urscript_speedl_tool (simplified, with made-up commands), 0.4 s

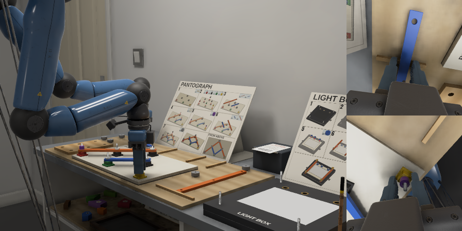R -106 365 1247, 0 100 0, -9 0 -100, 28. L -147 384 1736, -6 100 7, -75 0 -66, 28. Base. Camera 1248, 0 16 99, 100 1 0

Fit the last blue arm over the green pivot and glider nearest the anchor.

right: speedl(in_tool([0.000, 0.000, 0.000, 0.00, 0.00, 0.00]), a=5)
right: rq_move(180)
left: speedl(in_tool([-0.002, 0.000, 0.004, 0.00, -0.02, 0.00]), a=5)
left: rq_move(255)
set_base([0.000, 0.000, 0.000])
